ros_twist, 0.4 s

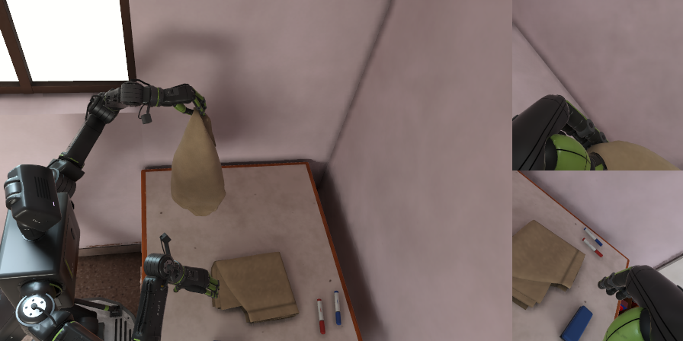R 476 -152 339, 0 0 -100, 100 0 0, 96, tips 15 -12 123, 21 106 124, 4 106 125, -13 107 122, -28 104 102. L 519 307 650, 64 5 -77, -76 -6 -64, 1, tips 15 -37 125, 22 -52 126, 4 -53 127, -12 -47 122, -28 -49 109. Base. Camera 399 -751 1673, 20 61 -77, 98 -16 13

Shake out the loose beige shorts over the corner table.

right_twist: {linear: {x: 0.002, y: 0.002, z: 0.011}, angular: {x: 0.10, y: 0.04, z: 0.04}}
right_gripper: {position: 0.088}
right_thumb: {thumb_x: 0.000, thumb_y: 0.025, thumb_z: 0.002}
right_index: {index_x: 0.000, index_y: -0.024, index_z: 0.002}
right_middle: {middle_x: 0.000, middle_y: -0.025, middle_z: 0.000}
right_ring: {ring_x: 0.000, ring_y: -0.025, ring_z: 0.000}
right_little: {little_x: 0.000, little_y: -0.019, little_z: 0.010}
left_twist: {linear: {x: -0.007, y: -0.017, z: -0.002}, angular: {x: 0.00, y: 0.00, z: -0.15}}
left_gripper: {position: 0.000}
left_thumb: {thumb_x: 0.000, thumb_y: 0.000, thumb_z: 0.000}
left_index: {index_x: 0.000, index_y: 0.000, index_z: 0.000}
left_middle: {middle_x: 0.000, middle_y: 0.000, middle_z: 0.000}
left_ring: {ring_x: 0.000, ring_y: 0.000, ring_z: 0.000}
left_little: {little_x: 0.000, little_y: 0.000, little_z: 0.000}
cmd_vel: {linear: {x: 0.000, y: 0.000}, angular: {z: 0.000}}
